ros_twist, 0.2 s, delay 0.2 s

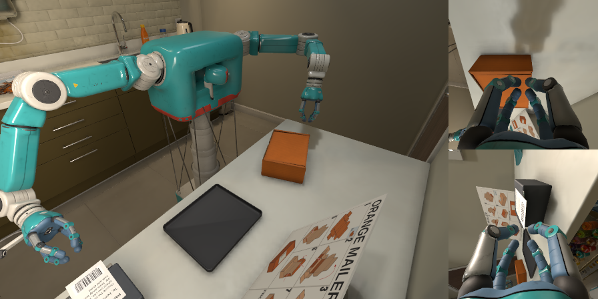R 325 -724 897, 95 18 -27, -32 66 -68, 26, tips 0 -20 124, 20 0 123, 0 19 123, -19 0 123. L 498 143 936, 12 -30 -95, 43 88 -22, 14, tips 0 14 123, 14 0 123, 0 -14 123, -14 0 123. Base. Camera 795 -690 1377, -55 60 -58, 75 66 -3

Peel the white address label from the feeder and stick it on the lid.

right_twist: {linear: {x: 0.000, y: 0.000, z: 0.000}, angular: {x: 0.00, y: 0.00, z: 0.00}}
right_gripper: {position: 0.026}
right_thumb: {thumb_x: 0.000, thumb_y: 0.000, thumb_z: 0.000}
right_index: {index_x: 0.000, index_y: 0.000, index_z: 0.000}
right_middle: {middle_x: 0.000, middle_y: 0.000, middle_z: 0.000}
right_ring: {ring_x: 0.000, ring_y: 0.000, ring_z: 0.000}
left_twist: {linear: {x: 0.000, y: 0.000, z: 0.000}, angular: {x: 0.00, y: 0.00, z: 0.00}}
left_gripper: {position: 0.014}
left_thumb: {thumb_x: 0.000, thumb_y: 0.000, thumb_z: 0.000}
left_index: {index_x: 0.000, index_y: 0.000, index_z: 0.000}
left_middle: {middle_x: 0.000, middle_y: 0.000, middle_z: 0.000}
left_ring: {ring_x: 0.000, ring_y: 0.000, ring_z: 0.000}
cmd_vel: {linear: {x: 0.000, y: 0.000}, angular: {z: 0.00}}
